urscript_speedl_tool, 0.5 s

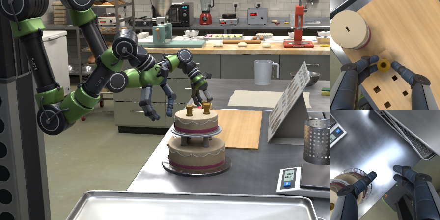R -19 402 1468, 21 94 -27, -79 0 -61, 36, tips 0 -27 145, 12 26 147, -12 26 146. L 167 575 2241, 23 94 23, 62 4 -78, 28, tips 0 23 146, 12 -22 147, -12 -22 146. Base. Camera 656, -1 26 97, 100 2 0

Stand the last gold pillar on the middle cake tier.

speedl(in_tool([0.000, 0.000, 0.000, 0.00, 0.00, 0.00]), a=5) # right
rq_move(181) # right
set_thumb([0.000, 0.000, 0.000]) # right
set_index([0.000, 0.000, 0.000]) # right
set_middle([0.000, 0.000, 0.000]) # right
speedl(in_tool([0.001, 0.000, 0.000, 0.00, 0.00, 0.00]), a=5) # left
rq_move(223) # left
set_thumb([0.000, -0.012, 0.000]) # left
set_index([0.000, 0.014, -0.002]) # left
set_middle([0.000, 0.011, 0.000]) # left
set_base([0.000, 0.000, 0.000])
